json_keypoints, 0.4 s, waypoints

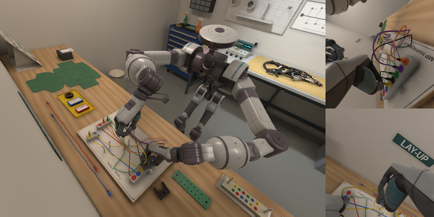R 913 59 253, 14 0 -99, 99 -1 14, 0, tips 23 50 134, 28 64 136, 9 56 78. L 896 162 90, 61 -17 -78, 0 98 -21, 0, tips 21 -48 154, 24 -68 156, 9 -55 79. Base. Camera 1136 402 777, -59 -45 -67, -68 73 11
{"right": {"points": [896.5, 59.1, 372.2, 903.1, 58.9, 252.0, 922.9, 58.7, 254.7], "thumb": [23.4, 50.3, 134.1], "index": [28.2, 64.5, 135.8], "middle": [8.8, 56.0, 78.5]}, "left": {"points": [823.0, 181.9, 183.3, 895.6, 171.4, 87.9, 895.6, 151.8, 92.1], "thumb": [20.8, -47.9, 153.7], "index": [24.5, -68.3, 155.8], "middle": [8.9, -55.5, 79.2]}, "base": [0.0, 0.0, 0.000]}

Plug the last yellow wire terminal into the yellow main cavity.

{"right": {"points": [895.1, 59.7, 372.0, 903.0, 59.3, 251.8, 923.2, 59.2, 254.9], "thumb": [28.1, 72.5, 119.7], "index": [32.1, 44.2, 121.3], "middle": [8.8, 56.0, 78.4]}, "left": {"points": [823.3, 187.1, 170.0, 896.2, 173.7, 75.1, 896.1, 153.6, 80.1], "thumb": [22.6, -65.3, 148.0], "index": [27.5, -48.3, 148.8], "middle": [8.9, -55.5, 78.1]}, "base": [-0.5, 0.3, 0.000]}
